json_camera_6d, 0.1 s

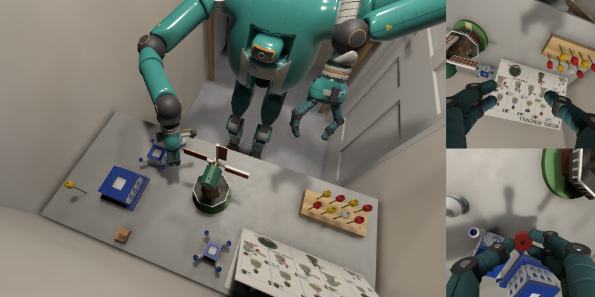R -183 32 791, -12 63 76, 28 76 -59, 16, tips 0 -15 145, 12 19 147, -12 16 146. L 240 -43 591, -16 85 50, 99 15 5, 63, tips 0 41 145, 12 -40 147, -12 -40 147. Base. Camera 832, 3 -46 -89
{"right": {"position": [-0.183, 0.032, 0.791], "rotation": [0.952, -0.141, 0.271, 0.279, 0.761, -0.585], "gripper": 0.016, "thumb": [0.000, -0.015, 0.145], "index": [0.012, 0.019, 0.147], "middle": [-0.012, 0.016, 0.146]}, "left": {"position": [0.240, -0.043, 0.591], "rotation": [0.032, -0.497, 0.867, 0.987, 0.154, 0.052], "gripper": 0.063, "thumb": [0.000, 0.041, 0.145], "index": [0.012, -0.040, 0.147], "middle": [-0.012, -0.040, 0.147]}, "base": [0.000, 0.000, 0.000]}

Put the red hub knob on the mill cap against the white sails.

{"right": {"position": [-0.198, 0.029, 0.773], "rotation": [0.899, -0.103, 0.426, 0.391, 0.630, -0.671], "gripper": 0.001, "thumb": [0.000, -0.002, 0.140], "index": [0.012, 0.007, 0.143], "middle": [-0.012, 0.008, 0.143]}, "left": {"position": [0.240, -0.043, 0.591], "rotation": [0.032, -0.497, 0.867, 0.987, 0.153, 0.052], "gripper": 0.064, "thumb": [0.000, 0.041, 0.145], "index": [0.012, -0.040, 0.147], "middle": [-0.012, -0.040, 0.147]}, "base": [0.000, 0.000, 0.000]}
